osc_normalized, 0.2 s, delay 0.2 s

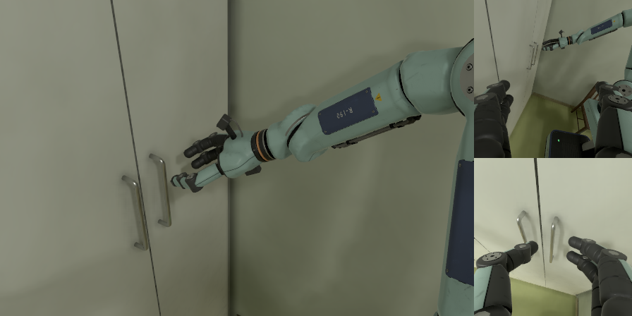R 600 -520 1089, 85 8 -52, 9 -100 0, 54, tips 0 -39 176, 15 38 178, -15 38 178. L 532 35 1207, -5 -93 -37, -93 -9 36, 152, tips 0 92 177, 15 -91 178, -15 -91 178. Camera 201 116 1690, 33 -72 -61, -91 -42 1

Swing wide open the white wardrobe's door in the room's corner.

[0.127, 0.017, -0.078, 0.000, 0.000, 0.000, 0.57, 0.000, 0.043, 0.000, 0.000, -0.042, 0.000, 0.000, -0.042, 0.000, 0.000, 0.000, 0.000, 0.000, 0.000, 0.000, -1.00, 0.000, 0.000, 0.000, 0.000, 0.000, 0.000, 0.000, 0.000, 0.000]
